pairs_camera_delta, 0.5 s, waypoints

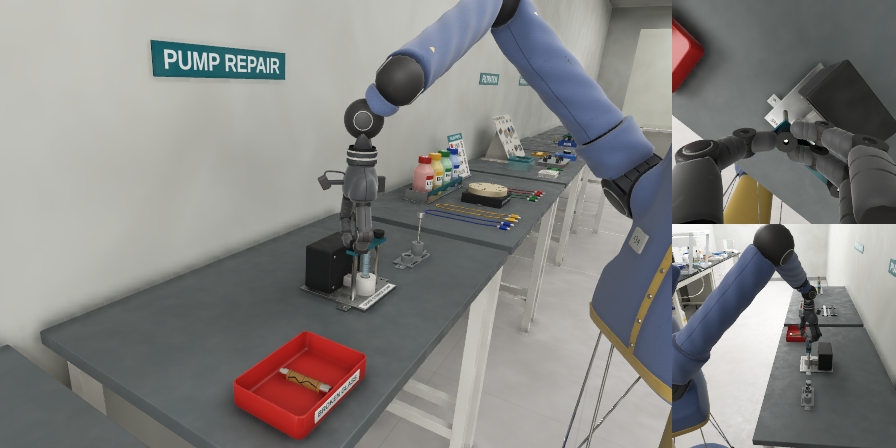R 43 50 947, -4 95 31, -15 -31 94, 12, tips 0 -19 158, 15 16 160, -15 15 159. Camera 1289, 4 -95 -31

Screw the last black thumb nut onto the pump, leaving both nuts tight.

position x=-4 y=+0 z=+1 rotation rx=-2.4 ry=+56.3 rz=+18.0 grip=-12 thumb thumb_x=+0 thumb_y=+19 thumb_z=-12 index index_x=+0 index_y=-18 index_z=-10 middle middle_x=+0 middle_y=-15 middle_z=-8
